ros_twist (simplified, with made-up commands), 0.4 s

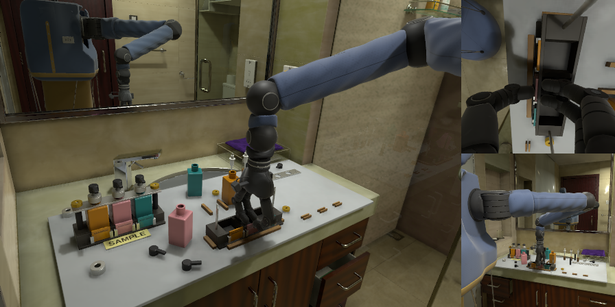R 656 -315 852, 0 0 -100, 99 -15 0, 10, tips 0 -17 158, 15 15 160, -15 15 160. Base. Camera 192 242 1348, 67 -65 -37, -68 -73 6

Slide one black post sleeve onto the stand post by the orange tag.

twist: {linear: {x: 0.000, y: -0.001, z: 0.165}, angular: {x: 0.00, y: 0.00, z: 0.00}}
gripper: {position: 0.026}
thumb: {thumb_x: 0.000, thumb_y: -0.018, thumb_z: 0.002}
index: {index_x: 0.000, index_y: 0.022, index_z: 0.000}
middle: {middle_x: 0.000, middle_y: 0.022, middle_z: 0.000}
cmd_vel: {linear: {x: 0.000, y: 0.000}, angular: {z: 0.000}}
